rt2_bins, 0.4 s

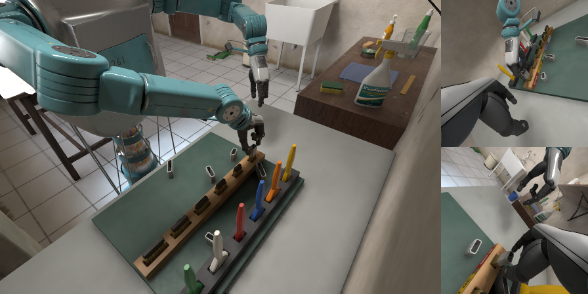R 556 -3 101, 18 -1 -98, 22 98 3, 22, tips 15 21 124, 15 72 126, 6 43 72. L 501 166 157, 0 0 -100, -67 74 0, 26, tips 15 -18 124, 15 -75 125, 6 -44 74. Base. Camera 714 -502 562, -35 66 -67, 89 45 -3

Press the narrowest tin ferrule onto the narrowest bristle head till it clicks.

0 116 109 150 129 132 106 196 128 128 128 128 128 128 128 128 128 132 113 125 128 127 143 193 128 126 128 128 130 128 128 128 128 128 128 128
